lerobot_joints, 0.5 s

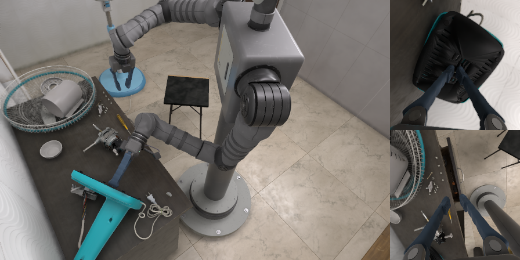R joints 63 45 -70 114 104 -118 -15, 498 -204 886, 14 -4 -99, -87 -48 -11, 26. L joints 1 -7 -23 105 -44 -107 32, 490 266 853, 47 83 -30, -12 39 91, 5. Camera 293 672 1675, -10 -61 -79, -99 8 7
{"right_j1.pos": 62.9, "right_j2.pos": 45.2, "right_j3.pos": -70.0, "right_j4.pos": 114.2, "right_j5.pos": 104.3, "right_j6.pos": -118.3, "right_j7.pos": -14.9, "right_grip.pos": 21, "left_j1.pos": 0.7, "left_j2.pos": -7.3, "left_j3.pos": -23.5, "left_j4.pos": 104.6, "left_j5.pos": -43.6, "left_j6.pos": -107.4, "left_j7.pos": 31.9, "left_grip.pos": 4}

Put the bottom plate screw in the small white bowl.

{"right_j1.pos": 62.9, "right_j2.pos": 45.2, "right_j3.pos": -70.0, "right_j4.pos": 114.2, "right_j5.pos": 104.3, "right_j6.pos": -118.3, "right_j7.pos": -14.9, "right_grip.pos": 21, "left_j1.pos": 0.1, "left_j2.pos": -8.4, "left_j3.pos": -22.9, "left_j4.pos": 105.1, "left_j5.pos": -45.0, "left_j6.pos": -106.1, "left_j7.pos": 54.7, "left_grip.pos": 0}
